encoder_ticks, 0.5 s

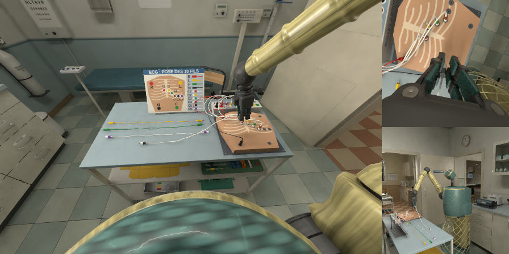R joints 159 21 5 126 -55 -49 -47, 575 -345 1018, -1 -28 -96, -100 5 0, 14. Torso joints 606. Base. Head -8 47. Camera 129 -11 1454, 68 -9 -73, -14 -99 0
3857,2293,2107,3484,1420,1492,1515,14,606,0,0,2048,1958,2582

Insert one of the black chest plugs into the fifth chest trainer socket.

3965,2499,1873,3374,1717,1507,1017,7,605,0,0,2048,1958,2582
